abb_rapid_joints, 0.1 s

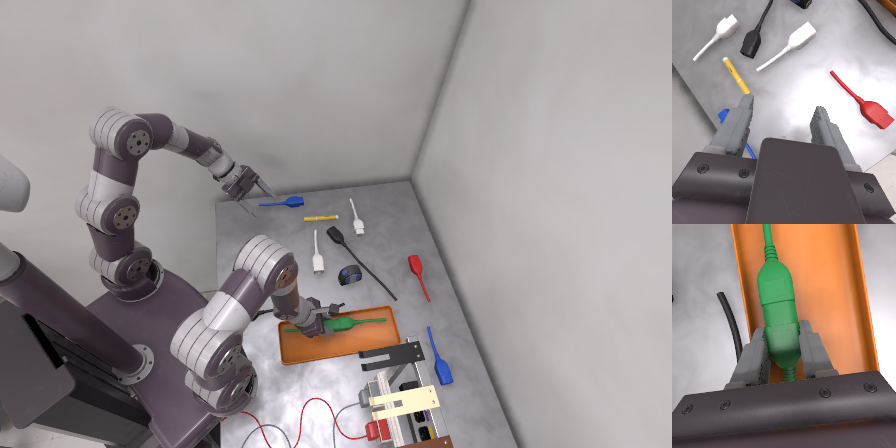R joints -10 5 59 114 -129 28 -4, 364 -217 826, 39 -30 -87, -60 -80 0, 34. L joints 13 15 11 118 -118 -43 27, 450 144 999, 30 -55 -78, -95 -10 -30, 66. Torso joints 669. Base. Camera 48 -457 1905, 46 36 -82, 68 -73 6
T_ROB_R: MoveAbsJ [-10.3,5.2,58.7,113.8,-129.3,28.3,-4.0], vmax, fine, tool0;
T_ROB_R: g_MoveTo 34.1;
T_ROB_L: MoveAbsJ [13.5,15.4,10.8,117.9,-117.9,-43.2,27.3], vmax, fine, tool0;
T_ROB_L: g_MoveTo 65.9;
Set_torso [669.0];
Set_base [0.0,0.0,0.0];

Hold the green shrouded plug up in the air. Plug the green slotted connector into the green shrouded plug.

T_ROB_R: MoveAbsJ [-10.1,5.1,58.7,113.9,-129.4,28.2,-4.1], vmax, fine, tool0;
T_ROB_R: g_MoveTo 24.4;
Set_base [0.2,0.0,0.0];
